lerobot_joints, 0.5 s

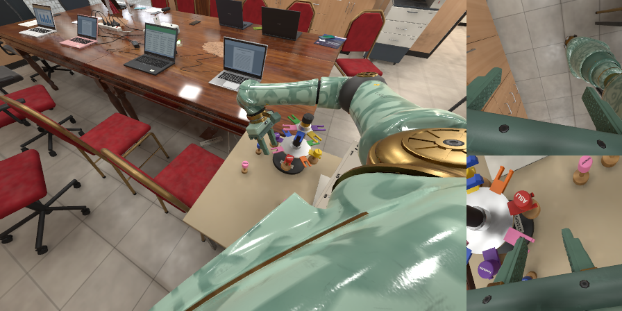R joints 68 61 -82 94 135 -134 69, 352 -400 942, -50 -15 -85, -27 96 -1, 47. L joints 120 2 56 113 2 135 1, 170 502 1313, 0 0 -100, 0 -100 0, 110. Torso joints 394. Base. Head -37 53. Camera 108 -44 1423, 49 -36 -79, -60 -80 0
{"right_j1.pos": 68.1, "right_j2.pos": 60.6, "right_j3.pos": -82.3, "right_j4.pos": 93.7, "right_j5.pos": 134.9, "right_j6.pos": -134.2, "right_j7.pos": 68.5, "right_grip.pos": 43, "left_j1.pos": 120.3, "left_j2.pos": 1.9, "left_j3.pos": 56.1, "left_j4.pos": 113.3, "left_j5.pos": 1.6, "left_j6.pos": 134.8, "left_j7.pos": 1.0, "left_grip.pos": 100, "t1.pos": 393.7, "forward.pos": 0.0, "left.pos": 0.0, "turn_left.pos": 0.0, "pan.pos": -36.6, "tilt.pos": 52.6}

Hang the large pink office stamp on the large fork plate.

{"right_j1.pos": 53.9, "right_j2.pos": 71.0, "right_j3.pos": -82.9, "right_j4.pos": 115.4, "right_j5.pos": 121.9, "right_j6.pos": -108.8, "right_j7.pos": 80.2, "right_grip.pos": 46, "left_j1.pos": 120.4, "left_j2.pos": 1.9, "left_j3.pos": 56.1, "left_j4.pos": 113.3, "left_j5.pos": 1.5, "left_j6.pos": 134.8, "left_j7.pos": 0.9, "left_grip.pos": 100, "t1.pos": 393.7, "forward.pos": 0.0, "left.pos": 0.0, "turn_left.pos": 0.0, "pan.pos": -36.5, "tilt.pos": 52.6}
